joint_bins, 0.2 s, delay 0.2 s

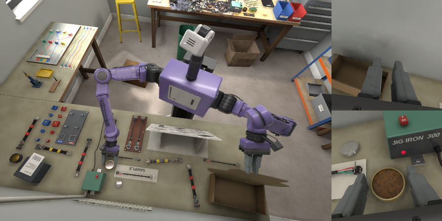R joints 105 55 45 101 6 22 88, 638 -252 29, 77 27 -57, 33 -94 0, 63. L joints 150 82 82 127 30 131 11, 423 385 439, 72 34 -60, 42 -91 0, 20. Torso joints 744. Base. Camera 656 87 1057, -45 -16 -88, -43 90 6

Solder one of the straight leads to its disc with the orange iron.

145 156 118 153 120 134 116 172 128 128 128 128 128 128 128 53 128 128 128 128
